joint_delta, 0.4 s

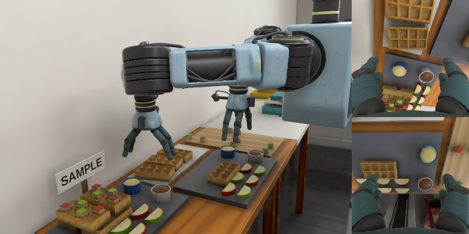R joints 95 29 -103 129 -94 78 5, 304 -42 981, 0 1 -100, 10 -100 -1, 112, tips 19 -71 128, 19 71 128, -19 71 128, -19 -72 128. L joints 93 51 -104 103 -90 78 -109, 471 215 965, -1 0 -100, -95 -32 1, 112, tips 19 71 128, 19 -71 128, -19 -71 128, -19 71 128. Torso joints 759. Base. Camera -127 889 1331, 57 -78 -28, -81 -58 -4

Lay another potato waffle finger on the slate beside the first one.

R556763511613550552344500t500500500i500500500m500500500r500501500 L440389491409466445531500t500500499i500500500m500500500r500500499 B500500500
